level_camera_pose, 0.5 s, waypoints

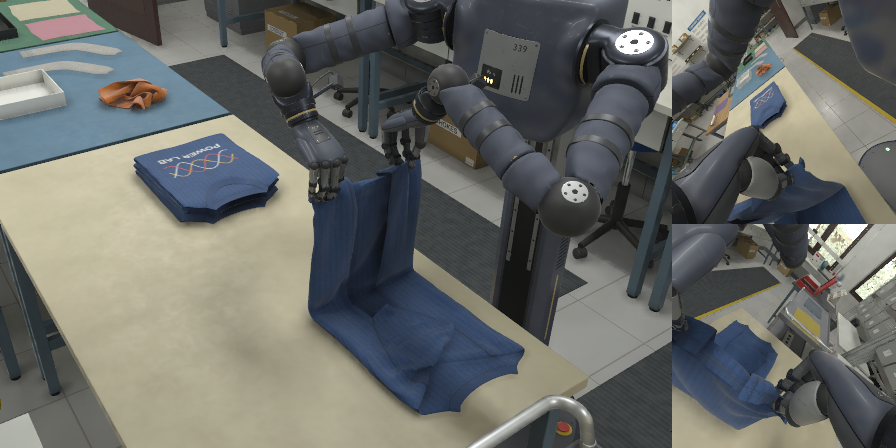R -11 686 1190, 0 100 0, 63 0 -78, 2, tips 15 34 125, 22 52 126, 2 50 127, -13 47 122, -28 49 109. L 146 686 1320, 1 100 0, 63 -1 -78, 0, tips 14 -37 125, 22 -53 126, 1 -51 125, -13 -47 122, -27 -49 109. Base. Camera 1783, 0 54 84, 100 0 0
R497672547500600500563500422002t500500500i500500500m500500500r500500500l500500500 L537672580501600500563499422000t500500500i500500500m500500500r500500500l500500500 B500500500

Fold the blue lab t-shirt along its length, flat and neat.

R493671555500600499558500418000t505544477i496474487m503486492r500499500 L535671585501600500557499418000t507458476i497525488m504512493r500501500 B500500530
